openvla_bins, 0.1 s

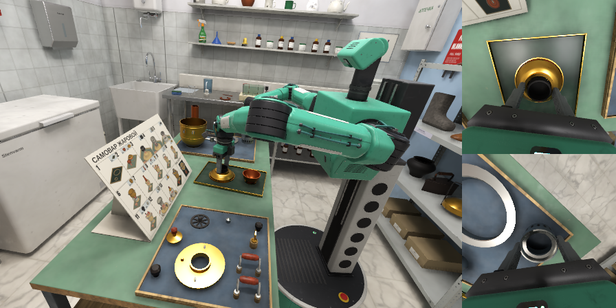R 107 -110 1357, -7 89 44, 74 -25 63, 73. L -37 61 980, -7 89 44, 47 -36 81, 58. Base. Camera 541, 8 -89 -44

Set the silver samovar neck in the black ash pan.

128 125 127 128 128 128 147 128 125 126 128 128 128 134 128 128 128
